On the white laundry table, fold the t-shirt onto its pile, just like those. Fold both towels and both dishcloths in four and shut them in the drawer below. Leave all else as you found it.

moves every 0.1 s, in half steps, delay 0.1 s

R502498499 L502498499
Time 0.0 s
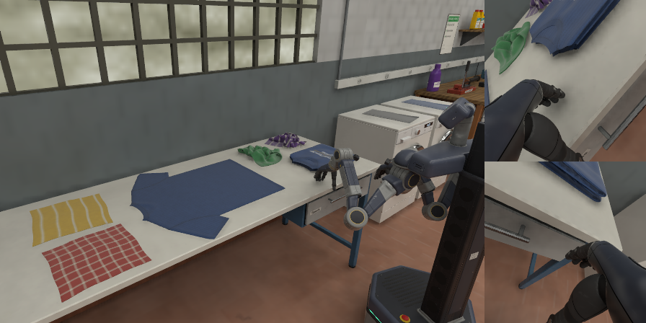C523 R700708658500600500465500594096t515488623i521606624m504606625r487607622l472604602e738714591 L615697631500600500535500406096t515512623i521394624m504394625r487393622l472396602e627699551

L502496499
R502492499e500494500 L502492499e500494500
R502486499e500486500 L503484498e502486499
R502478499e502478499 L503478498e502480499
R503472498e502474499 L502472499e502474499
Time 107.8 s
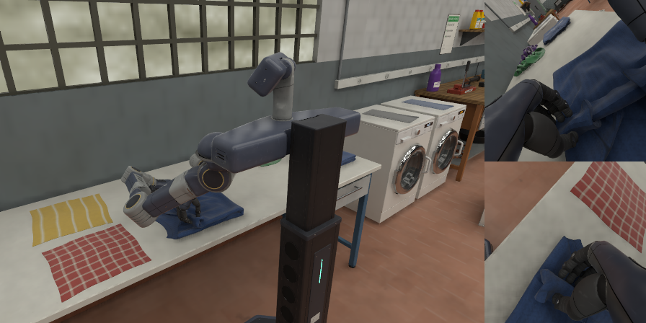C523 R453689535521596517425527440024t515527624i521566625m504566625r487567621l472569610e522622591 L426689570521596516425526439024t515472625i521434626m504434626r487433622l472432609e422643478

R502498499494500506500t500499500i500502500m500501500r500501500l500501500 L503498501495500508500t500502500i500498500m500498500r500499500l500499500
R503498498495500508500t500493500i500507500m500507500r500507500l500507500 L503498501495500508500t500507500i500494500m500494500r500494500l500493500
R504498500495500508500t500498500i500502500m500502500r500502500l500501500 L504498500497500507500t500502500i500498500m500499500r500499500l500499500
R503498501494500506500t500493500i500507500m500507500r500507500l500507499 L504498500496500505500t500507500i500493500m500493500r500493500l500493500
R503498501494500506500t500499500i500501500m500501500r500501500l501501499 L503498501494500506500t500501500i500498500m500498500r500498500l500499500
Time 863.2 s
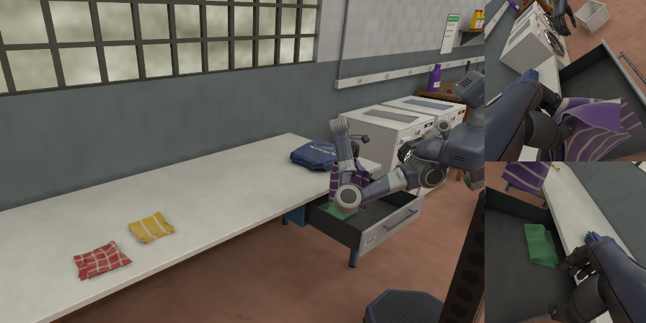C523 R723671648479598498402479494051t515514624i522580626m504580625r487581622l473583609e791681611 L625647581504600505430506428000t517457622i521441626m503443626r487448622l472446609e599649506

L531530493498520501500
L512546497
L502554499
L499554498
L501552497
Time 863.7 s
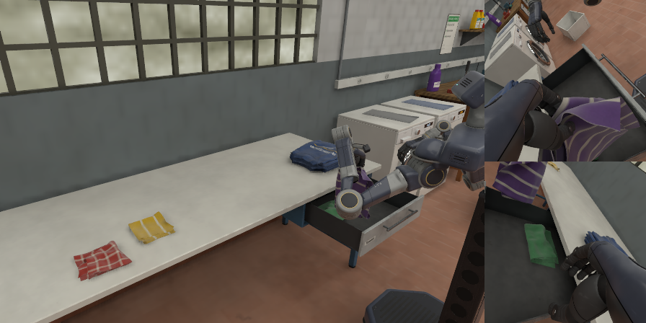C523 R723671648479598498402479494051t515514624i522580626m504580625r487581622l473583609e791681611 L631659580504600503422505438000t517457622i521441626m503443625r487448622l472446609e601654505

L501552497e520532483
L500552500e520530483
L500552500e520532488
L501552497e522532486
L501548497e522528486
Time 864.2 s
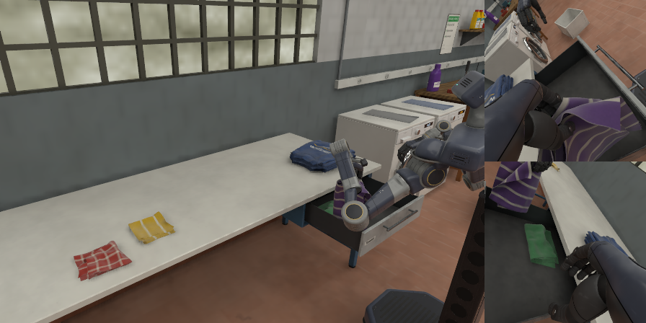C523 R723672648479598498402479494051t515514624i522580626m504580625r487581622l473583609e791681611 L630674581504600503422505437000t517457622i521441626m503443625r487448622l472446609e607664501

L502528499
L502508499
hold
hold
hold
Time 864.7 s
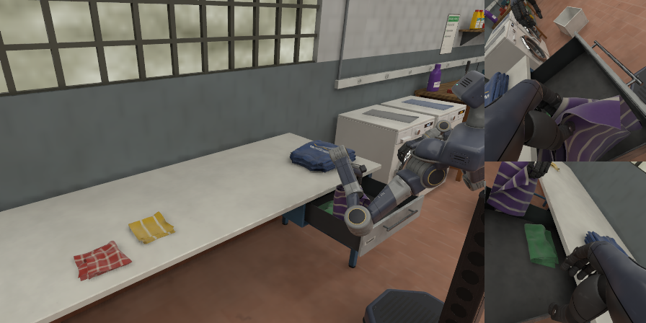C523 R723671648479598498402479494051t515514624i522580626m504580625r487581622l473583609e791680611 L630679580504600503422505437000t517457622i521441626m503443625r487448622l472446609e610668499

hold
hold
hold
hold
hold
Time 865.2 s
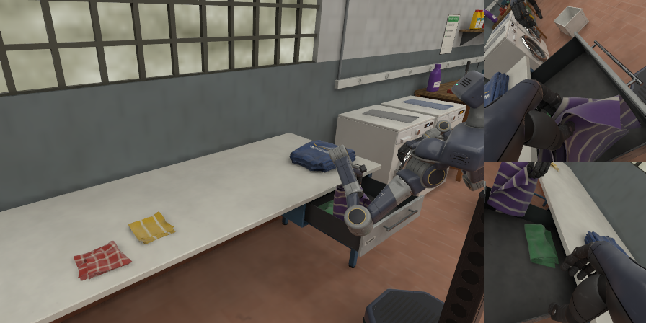C523 R723671648479598498402479494051t515514624i522580626m504580625r487581622l473583609e791680611 L630679580504600504422505437000t517457622i521441626m503443625r487448622l472446609e610667499

hold
hold
hold
hold
hold
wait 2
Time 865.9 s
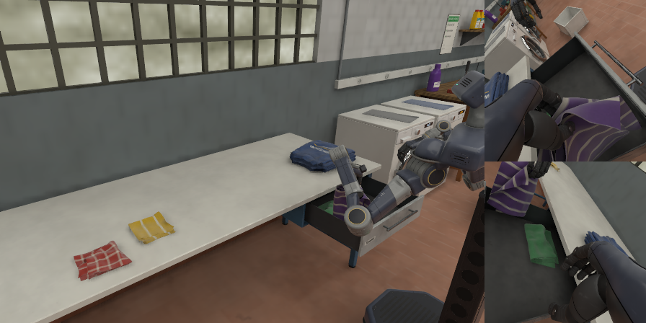C523 R723671648479598498402479494051t515514624i522580626m504580625r487581622l473583609e791680611 L630679580504600504422505437000t517457622i521441626m503443625r487448622l472446609e610667499

hold
R497496495500496512500
R494494490499492522500
R493496488497492525500
R491496489497492525500
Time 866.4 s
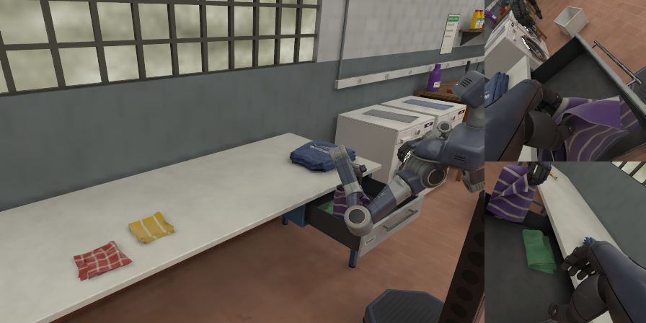C523 R722671647472596497405471491051t515514624i522580626m504580625r487581622l473583609e790683608 L630679580504600503422505437000t517457622i521441626m503443625r487448622l472446609e610667499

R491494489498492527500
R491496489498492527500
R491496489497492525500
R494496490496492524500
R496498493498496515500
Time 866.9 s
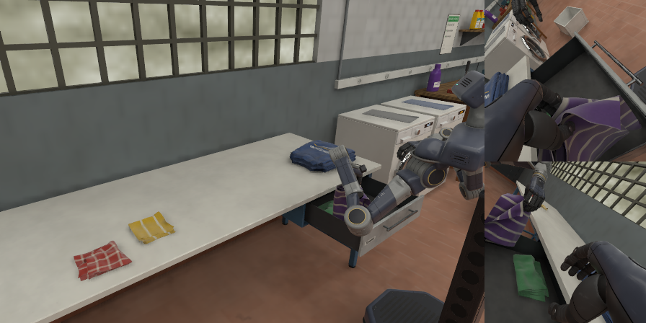C523 R718669644449586492416448485051t515514624i522580626m504580625r487581622l473583609e783689601 L630679580504600504422505437000t517457622i521441626m503443625r487448622l472446609e610667499

hold
hold
hold
L503510501
L505520504498500501500
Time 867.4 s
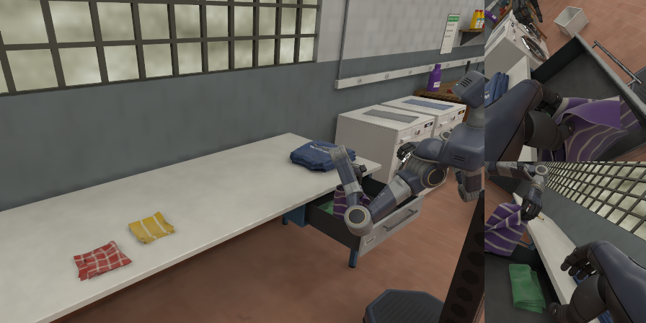C523 R717669643443582490420442484051t515514624i522580626m504580625r487581622l473583609e781691599 L630679580504600504422505437000t517457622i521441626m503443625r487448622l472446609e610667499

L503524505
L503524505498500504500
L505524504
L505524504498500504500
L503524505
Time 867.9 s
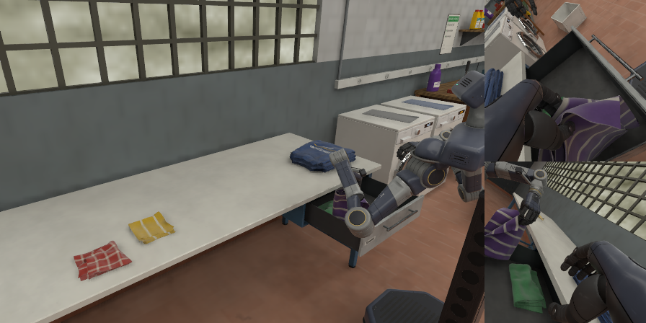C523 R717669643443582490420443484051t515514624i522580626m504580625r487581622l473583609e781691599 L631686582502600502422503437000t517457622i521441626m503443625r487448622l472446609e612670500

L506524506499500503500
L512520509498500504500
L521516515496500505500
L523516519497500507500
L524516516497500507500e493496519
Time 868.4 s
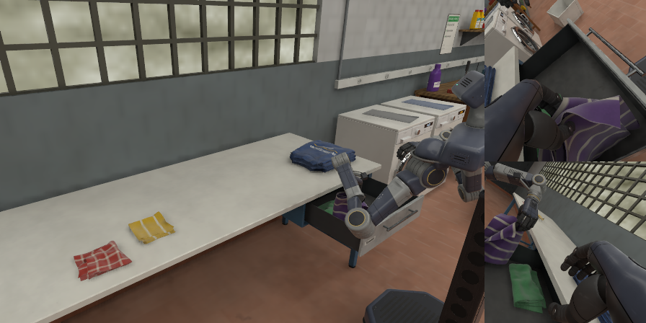C523 R717669643443582490420443484051t515514624i522580626m504580625r487581622l473583609e781691599 L634692585499600499422498437000t517457622i521441626m503443625r487448622l472446609e613672502

L524514516496500505500
L524514516496500505500
L524516516498500504500
L524516516498500504500
L522516517496500505500
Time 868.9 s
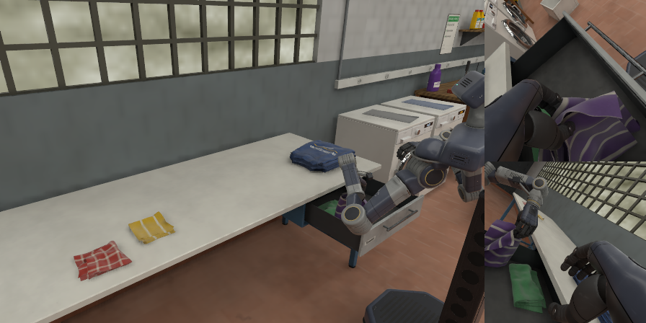C523 R717669643443582490420443484051t515514624i522580626m504580625r487581622l473583609e781691600 L640697590494600495422492437000t517457623i521441626m503443625r487448622l472446609e611672508

L522516517496500505500
L522518517497500507500
L524518516495500508500
L524518516495500508500
L521520515495500508500
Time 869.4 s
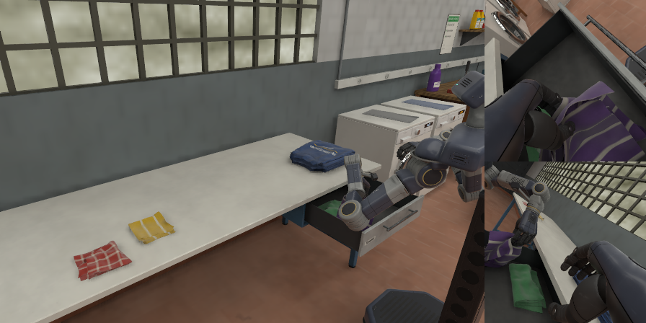C523 R717669643443582490420443484051t515514624i522580626m504580625r487581622l473583609e781691600 L646702595488599491423485438000t517457623i521441626m503443625r487448622l472446609e611672516

L521520515495500508500
L521520515495500508500
L524520516495500508500
L524520516495500508500e499492536
L521520515495500508500
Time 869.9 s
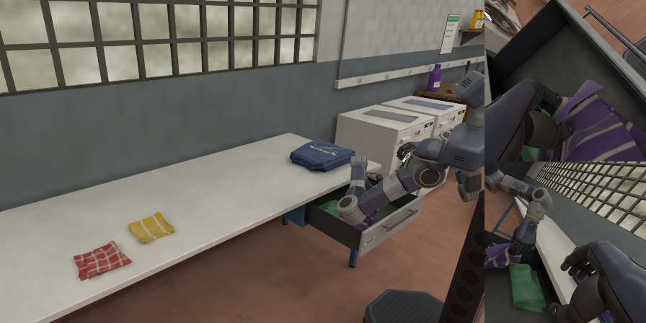C523 R717669643443582490420443484051t515514624i522580626m504580625r487581622l473583609e781691600 L652708599481597485424476439000t517457623i521441626m503443625r487448622l472446609e611671525

L520518514494500506500
L512510509
hold
L501500497
hold
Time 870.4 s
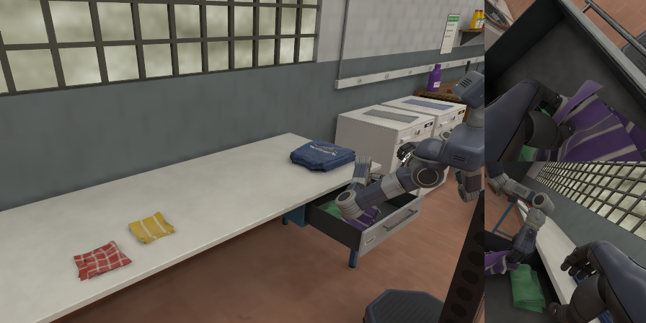C523 R717669643443582490420443484051t515514624i522580626m504580625r487581622l473583609e781691600 L655711603477595481426470440000t517457623i521441626m503443625r487448622l472446609e612670532

hold
hold
hold
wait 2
L490484492506500494500
L482468485512500488500
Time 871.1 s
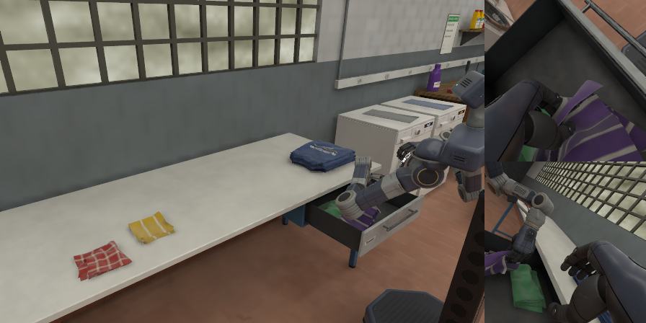C523 R717669643443582490420443484051t515514624i522580626m504580625r487581622l473583609e781691600 L655712602477596482426471440000t517457623i521441626m503443625r487448622l472446609e612670531

L478464483512498486500
L481464484511500484500
L481466484511500484500
L479466485512500486500
L481466484512500486500
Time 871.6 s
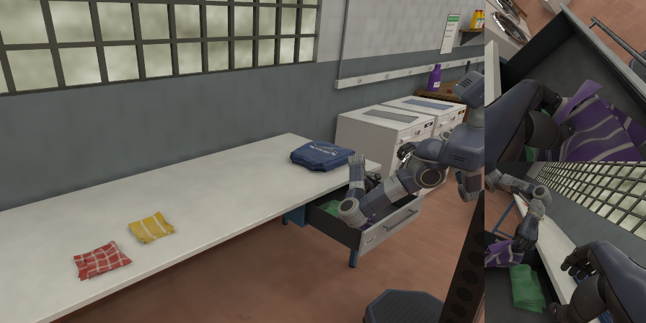C523 R717669643443582490420443484051t515514624i522580626m504580625r487581622l473583609e781691600 L650703599490599493423488437000t517457623i521441626m503443625r487448622l472446609e612673520

L481464484511500484500
L484462489513500483500
L486462492515500482500e508506474
L489462493516500481500e509506476
L489462493515500479500
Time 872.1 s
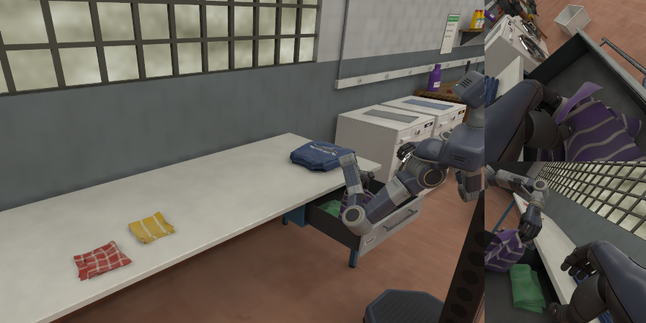C523 R717669643443582490420443484051t515514624i522580626m504580625r487581622l473583609e781691600 L646693596506600506423508437000t517457623i521441626m503443625r487448622l472446609e614675510

L489460493514500480500
L489460493515500482500
L490462495516500481500
L490464495516500481500
L495470499516500481500
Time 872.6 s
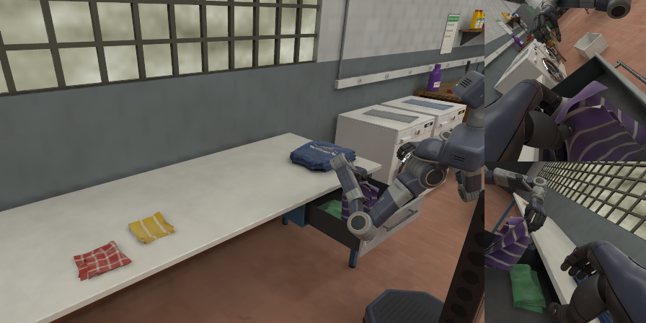C523 R717669643443582490420443484051t515514624i522580626m504580625r487581622l473583609e781691600 L644682596525595521426532440000t517457623i521441626m503443625r487448622l472446609e618678506

L499476503515500479500
L500478504517500478500
L500480504517500478500
L502480503518500480500
L502482503516500481500e516512500
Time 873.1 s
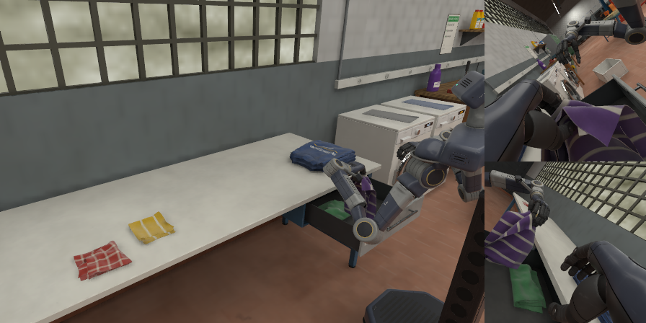C523 R717669643443582490420443484051t515514624i522580626m504580625r487581622l473583609e781691600 L643674597543583535435555447000t517457622i521441626m503443625r487448622l472446609e624683505

L501488502509500488500e506504499
hold
hold
hold
hold
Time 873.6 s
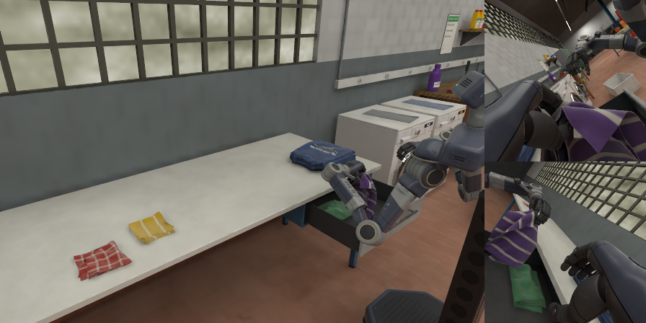C523 R717669643443582490420443484051t515514624i522580626m504580625r487581622l473583609e781691600 L644672598550576541441565452000t517457622i521441626m503443625r487448622l472446609e626685505

hold
hold
hold
hold
hold
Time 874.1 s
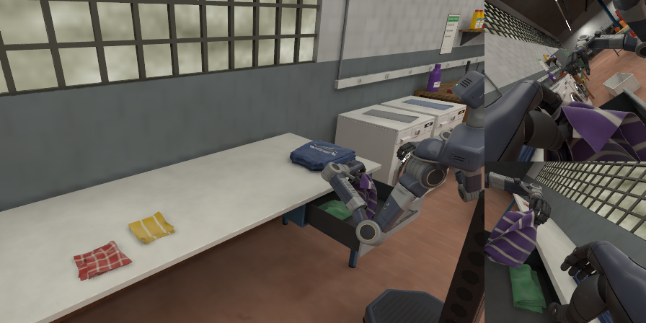C523 R717669643443582490420443484051t515514624i522580626m504580625r487581622l473583609e781691600 L644672598550576541441565452000t517457622i521441626m503443625r487448622l472446609e626685505

hold
hold
hold
hold
hold
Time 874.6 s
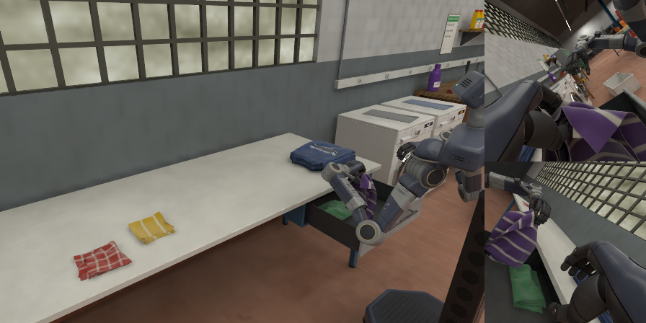C523 R717669643443582490420443484051t515514624i522580626m504580625r487581622l473583609e781691600 L644672598550576541441565452000t517457622i521441626m503443625r487448622l472446609e626685505

hold
hold
hold
hold
hold
hold
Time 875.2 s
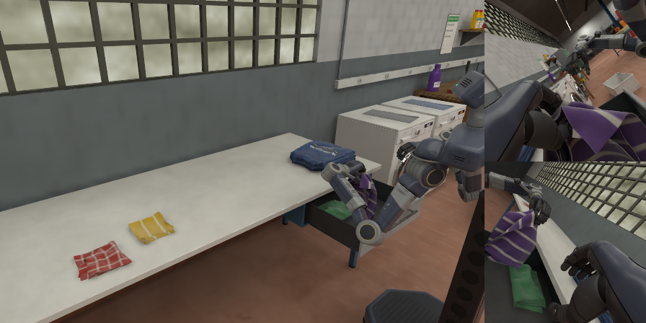C523 R717669643443582490420443484051t515514624i522580626m504580625r487581622l473583609e781691600 L644672598550576541441565452000t517457622i521441626m503443625r487448622l472446609e626685505

hold
hold
R478512490499498503500t500498500i499501500m500501500r500501500l500501500
R456524482499496505500t500497500i499502500m500502500r500502500l500502500
R447528478498496508500i500502500e467518473
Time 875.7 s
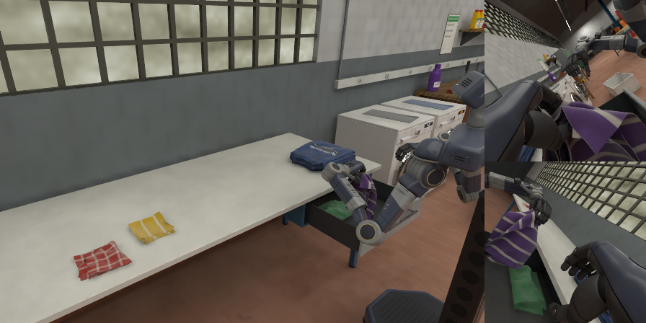C523 R714671642442581489421441484053t515513624i521581626m504581625r487581622l473583609e780692599 L644672598550576541441564452000t517457622i521441626m503443625r487448622l472446609e626685505

R447530478498496508500t500498500i500502500m500502500r501502500l500502500e468516470
R448530480498496508500e464516472
R448528480498496508500t500498500i500502500m500502500r500502500l500501500e464516475
R447528478498496508500r500502500l500501500e466514474
R448528480498496508500t500497500i500503500m500503500r500503500l500500501e467510473
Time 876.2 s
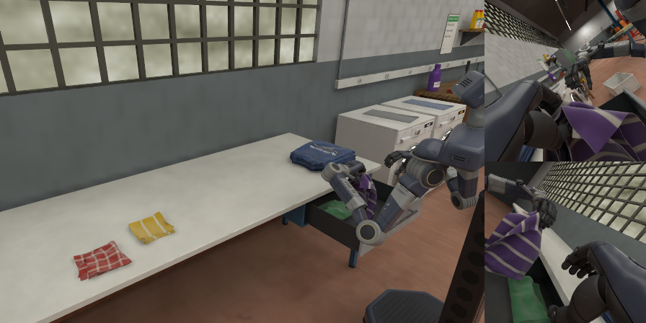C523 R698679636437576485426435482059t515510624i521584626m504584625r488584622l473586609e770697592 L644672598550576541441565452000t517457622i521441626m503443625r487448622l472446609e626685505

R448528480498496508500i500502500r500502500e470508474
R448528480498498508500t500497500i500502500m500502500r500502500l501500500e474508476
R450528479498498508500l500503499
R451530481499496510500t500498500i500502500m501502500r500502500l500504499
R448530480499496510500
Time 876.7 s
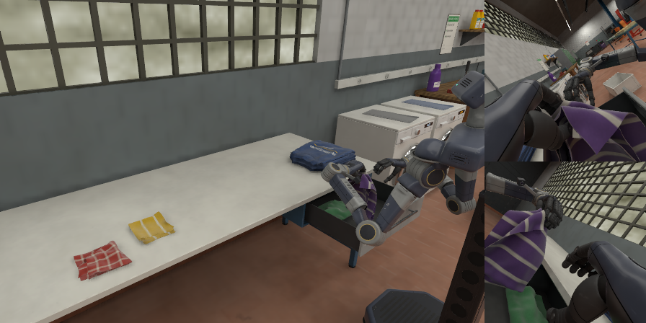C523 R683687631432570481432429481065t515507624i521586626m504586625r488587622l473588609e762699585 L644672598550576541441565452000t517457622i521441626m503443625r487448622l472446609e626685505

R451526481500496507500
R472516489
R493504497
hold
hold
hold
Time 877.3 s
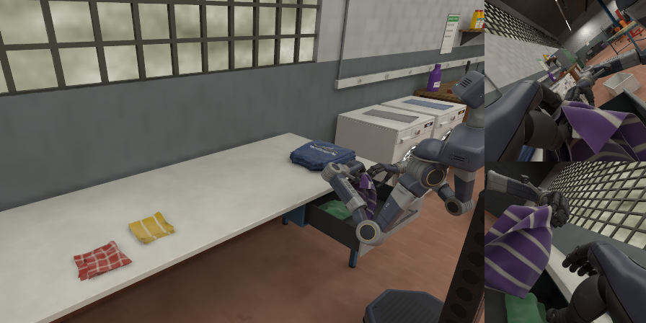C523 R675692628429567479436426480067t515506624i521588626m504588625r488588622l473590609e759699583 L644672598550576541441565452000t517457622i521441626m503443625r487448622l472446609e626685505

hold
hold
R503498498498500501500
hold
R503500501
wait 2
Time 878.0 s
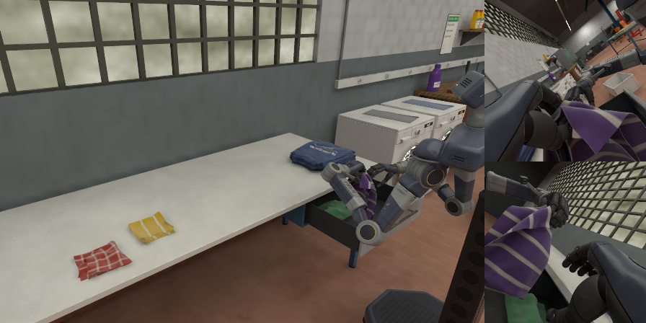C523 R675692628429567478436426480067t515506624i521588626m504588625r488588622l473590609e759699583 L644672598550576541441565452000t517457622i521441626m503443625r487448622l472446609e626685505

hold
Re491500496
hold
Re487502494
hold
hold
